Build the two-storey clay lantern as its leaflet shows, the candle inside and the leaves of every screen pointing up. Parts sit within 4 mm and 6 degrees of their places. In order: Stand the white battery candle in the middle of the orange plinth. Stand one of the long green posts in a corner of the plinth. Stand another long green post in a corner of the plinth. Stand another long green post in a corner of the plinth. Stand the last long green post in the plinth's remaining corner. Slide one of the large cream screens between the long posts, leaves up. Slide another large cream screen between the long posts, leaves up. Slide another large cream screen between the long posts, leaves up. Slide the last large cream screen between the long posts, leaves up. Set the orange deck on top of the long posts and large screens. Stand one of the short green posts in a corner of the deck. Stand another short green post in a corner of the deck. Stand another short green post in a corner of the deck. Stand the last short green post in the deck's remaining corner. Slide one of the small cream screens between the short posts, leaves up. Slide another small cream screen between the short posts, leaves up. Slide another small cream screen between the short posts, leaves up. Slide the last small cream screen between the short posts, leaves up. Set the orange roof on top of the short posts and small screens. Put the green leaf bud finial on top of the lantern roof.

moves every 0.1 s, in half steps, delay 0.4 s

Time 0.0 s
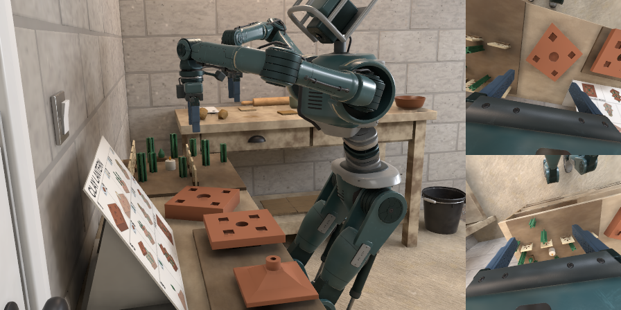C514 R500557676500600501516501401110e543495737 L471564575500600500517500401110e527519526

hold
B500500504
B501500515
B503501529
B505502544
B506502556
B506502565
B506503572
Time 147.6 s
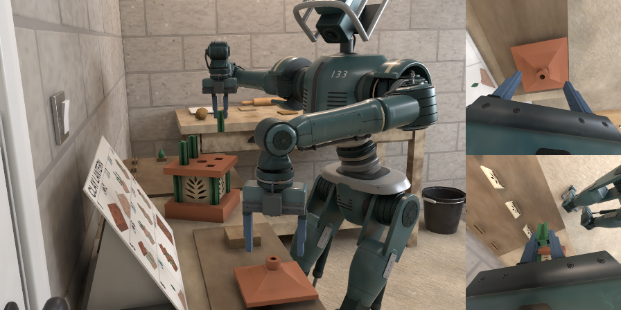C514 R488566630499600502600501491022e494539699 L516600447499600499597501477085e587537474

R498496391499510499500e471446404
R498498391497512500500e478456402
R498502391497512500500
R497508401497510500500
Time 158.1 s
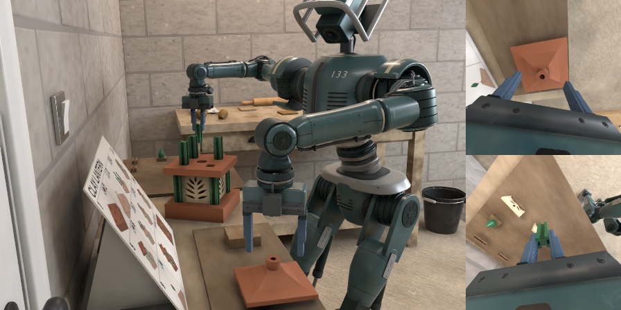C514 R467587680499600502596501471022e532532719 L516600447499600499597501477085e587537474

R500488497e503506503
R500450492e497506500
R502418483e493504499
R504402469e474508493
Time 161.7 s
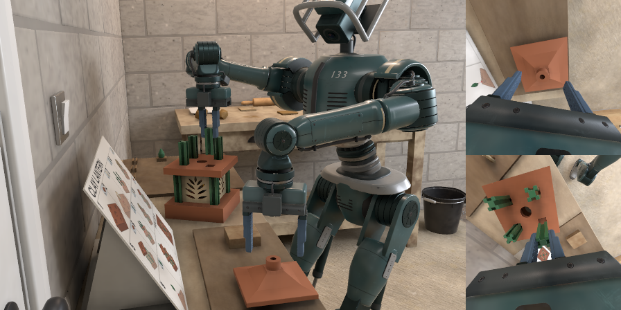C514 R482567554499600501596501472022e474521627 L516600447499600499597501477085e587537474

R500506500
hold
hold
R499504504
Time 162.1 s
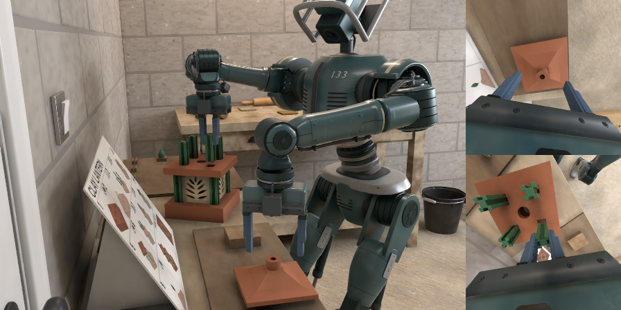C514 R482571553499600500596501472022e473524627 L516600447499600499597501477085e587537474

R497508506501500499500
R497512506
R497512503
R499514501
R500514500
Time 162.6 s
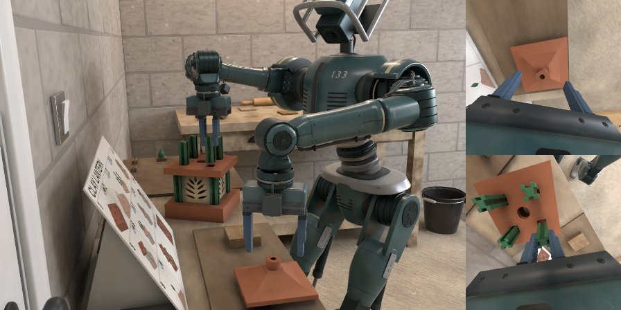C514 R482572553499600500596501472022e473525627 L516600447499600499597501477085e587537474

R500510500
R500506500
R500504500
hold
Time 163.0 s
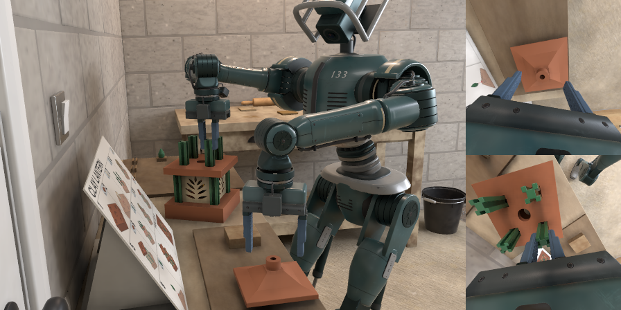C514 R482575554499600501596501472022e473526628 L516600447499600499597501477085e587537474

hold
R500502500500500500510
R500502500500500500509
hold
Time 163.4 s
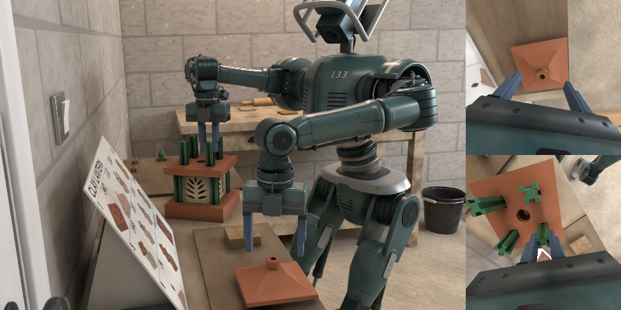C514 R482576554499600501596501472022e473527628 L516600447499600499597501477085e587537474

hold
R500492500
R500476500
R499460501500498500500e504474501
R498450509
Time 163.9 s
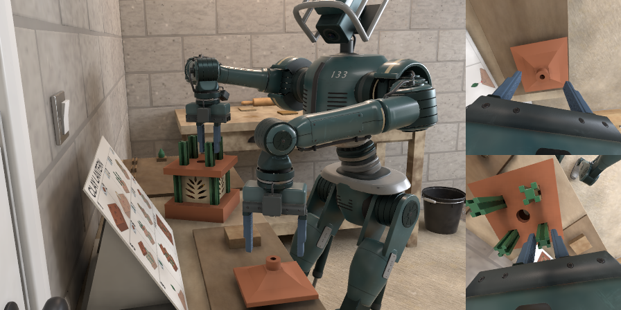C514 R482576554499600501596501472031e473527628 L516600447499600499597501477085e587537474

R494454527500494500500
R487470553500490500500
R480486576500486500500
R475496593500484500500
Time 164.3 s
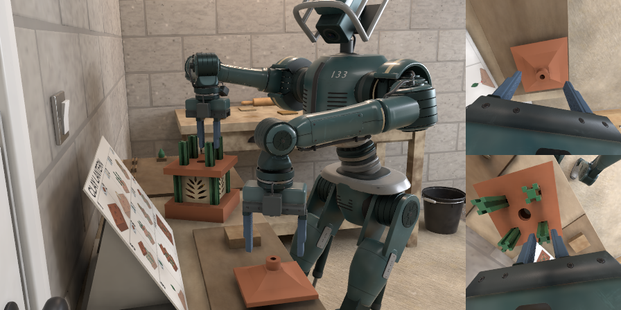C514 R482572554499600501596501472031e473525628 L516600447499600499597501477085e587537474

R475504603500484500500
R473510608500484500500e507514606
R473518605503484500500e514514604
R473522602503482500500
